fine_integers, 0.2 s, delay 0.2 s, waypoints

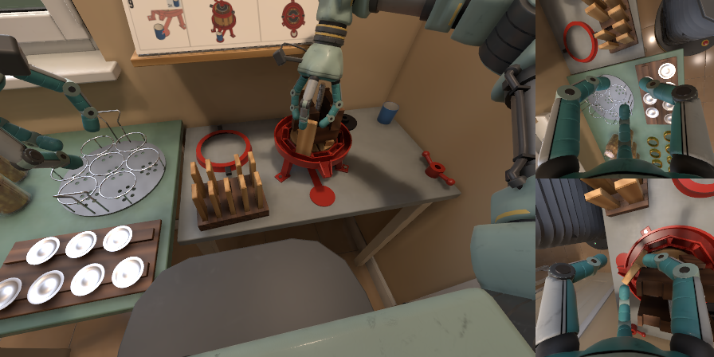R 494 -188 218, -28 21 -93, 74 -57 -36, 58, tips 0 -37 147, 32 19 146, -33 18 147. L 366 205 328, 21 -24 -95, -96 -25 -15, 48, tips 0 32 146, 28 -16 147, -28 -16 147. Base. Head -11 51. Camera 100 -14 523, 61 -12 -78, -19 -98 0
49392,-18758,21837,-25186,-12417,2323,5831,0,-3670,14680,3235,1881,14641,-3258,1824,14709,36566,20455,32821,23920,-18813,4970,4804,0,3193,14608,2785,-1600,14683,-2756,-1630,14664,0,0,0,-1946,8915

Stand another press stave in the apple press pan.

47908,-17294,24126,-25186,-12417,2322,5724,0,-3676,14678,3131,1860,14661,-3159,1823,14709,36576,20535,32802,23917,-18811,4976,4754,0,3172,14586,2779,-1585,14686,-2802,-1584,14610,20,-34,-7,-1943,8913
